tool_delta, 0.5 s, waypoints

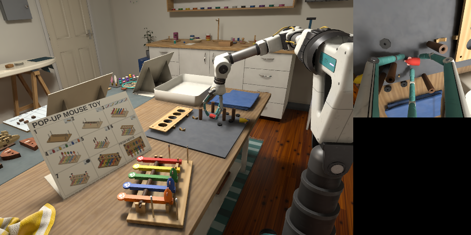R 190 575 1206, -10 99 12, -35 -15 92, 48, tips 0 -31 200, 26 15 200, -26 15 200. Base. Camera 612, -2 44 90, 100 4 0

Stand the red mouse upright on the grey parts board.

R499499510500501500492t500506500i495497500m505497500 B501500500
